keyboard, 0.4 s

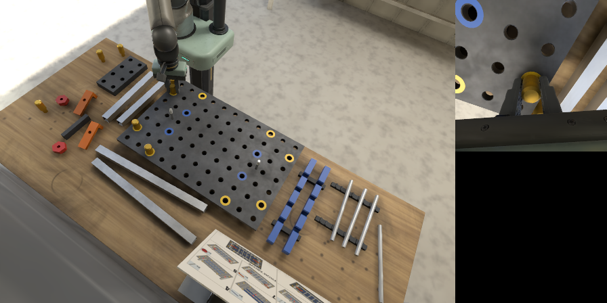R -155 751 683, 0 100 0, -100 0 5, 23. Base. Camera 807, 6 87 49, 100 -7 0

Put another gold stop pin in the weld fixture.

> r1 z11
